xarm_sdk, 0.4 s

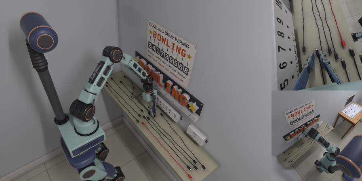R 537 -25 31, 2 -36 -93, -100 -5 0, 22. Base. Camera -145 -784 1205, 41 60 -68, 83 -56 1
arm.set_servo_cartesian([537.1, -25.2, 30.8, 180.0, -21.0, -87.0])
arm.set_gripper_position(136)
base.move(0.0, 0.0, 0.0)

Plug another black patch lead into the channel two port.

arm.set_servo_cartesian([537.5, -25.5, 63.9, 180.0, -21.0, -87.0])
